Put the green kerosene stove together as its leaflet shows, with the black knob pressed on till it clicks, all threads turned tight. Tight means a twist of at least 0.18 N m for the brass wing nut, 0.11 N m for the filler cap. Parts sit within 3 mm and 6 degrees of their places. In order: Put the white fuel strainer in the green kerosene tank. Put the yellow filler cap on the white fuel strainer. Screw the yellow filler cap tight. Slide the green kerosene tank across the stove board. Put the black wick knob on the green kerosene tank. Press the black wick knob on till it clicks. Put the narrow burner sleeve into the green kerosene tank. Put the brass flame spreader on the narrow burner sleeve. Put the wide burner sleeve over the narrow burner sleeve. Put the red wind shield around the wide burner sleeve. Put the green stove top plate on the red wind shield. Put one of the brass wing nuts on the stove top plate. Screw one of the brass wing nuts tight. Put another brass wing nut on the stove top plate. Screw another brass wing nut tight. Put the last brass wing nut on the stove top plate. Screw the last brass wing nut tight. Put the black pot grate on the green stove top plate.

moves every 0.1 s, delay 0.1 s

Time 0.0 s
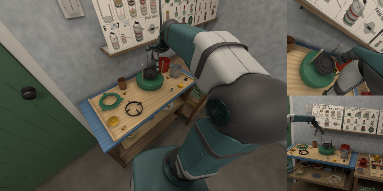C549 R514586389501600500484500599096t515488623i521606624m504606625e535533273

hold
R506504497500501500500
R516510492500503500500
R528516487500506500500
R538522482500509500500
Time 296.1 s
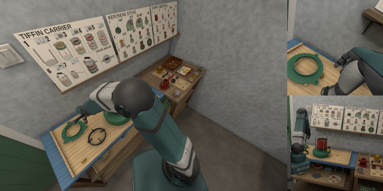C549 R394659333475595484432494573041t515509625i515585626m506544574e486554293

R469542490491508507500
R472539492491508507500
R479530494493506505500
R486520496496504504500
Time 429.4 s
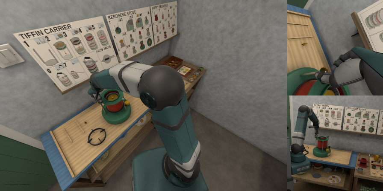C549 R426633360511598514411504545016t547525622i521569626m506544574e508541291

R504501500496512509500
R502500500499504503500
hold
hold
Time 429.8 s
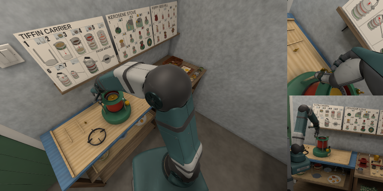C549 R427633359505599509416499555016t547525622i521569626m506544574e510541290

Rt499506501i500493500
Rt497519498i500488498
Rt497520497i500487497
Rt497518496i499487496
Rt497522493i499487496
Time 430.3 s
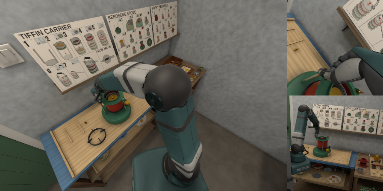C549 R427634359505599509416499554000t545537622i522559624m506544574e510541290

Rt497525490i499486495
Rt497526490
Ri499486494
hold
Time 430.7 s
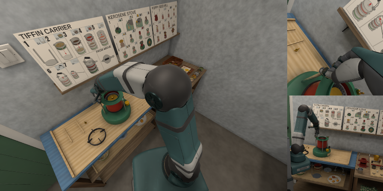C549 R427634359505599510416499554000t544541621i522560625m506544574e510541290

Rt496522491i498485494
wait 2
Rt512486498i501507500
Rt512488497
Rt511489496i502507499
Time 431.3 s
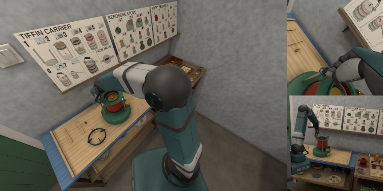C549 R427634359505599510416499554004t550534620i521564625m506544574e510541290

Rt507487497i501508500
Rt498493501i500504500
Rt494496503i499501501
Rt493500504
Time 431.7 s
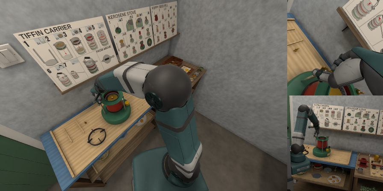C549 R427634359505599509416499554018t552524619i522570625m506544574e510541290

Rt495501502
Rt497501501
hold
hold
R500494500
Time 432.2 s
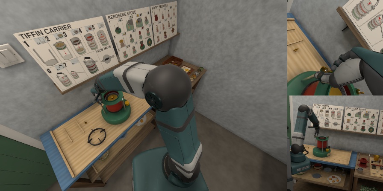C549 R427634359505599509416499554016t547525622i521569625m506544574e510541290

R500489500
R501488500
R501490500
R500494500
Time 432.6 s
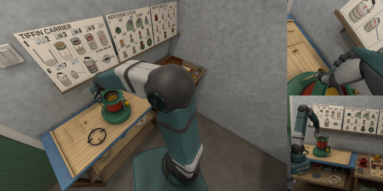C549 R427629359505599509416499554016t547525622i521569625m506544574e511540289

R500497500
hold
hold
Rt485496503i495507501
